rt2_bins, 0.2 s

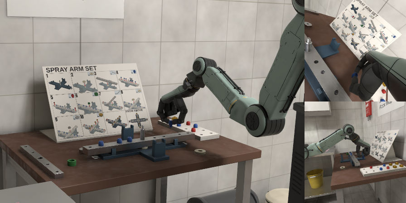R 620 256 64, 1 0 -100, 75 66 0, 4, tips 22 39 128, 24 70 130, 8 54 76, -14 52 68. Base. Camera -1057 664 487, 96 -19 -19, -19 -98 3

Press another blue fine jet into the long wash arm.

0 100 150 133 129 128 101 255 128 128 128 128 128 128 128 128 128 128 128 128 128 128 128
